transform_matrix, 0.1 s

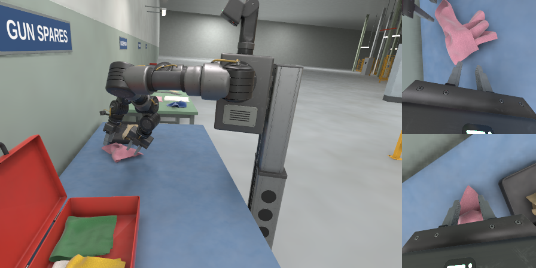R 726 -143 849, 34 1 -94, 2 -100 0, 42. L 533 -23 871, 51 -23 -83, -86 -8 -51, 31. Base. Camera 70 1039 1351, 12 -94 -32, -99 -15 7
right matrix: 0.939 0.016 0.343 0.726 0.014 -1.000 0.007 -0.143 0.343 -0.002 -0.939 0.849; gripper: 0.042
left matrix: -0.052 -0.858 0.511 0.533 -0.970 -0.079 -0.232 -0.023 0.239 -0.508 -0.828 0.871; gripper: 0.031
base: 0.000 0.000 0.000

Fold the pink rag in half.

right matrix: 0.939 0.015 0.344 0.727 0.013 -1.000 0.008 -0.143 0.344 -0.003 -0.939 0.842
left matrix: -0.199 -0.810 0.551 0.533 -0.957 0.039 -0.287 -0.025 0.211 -0.585 -0.783 0.866; gripper: 0.030
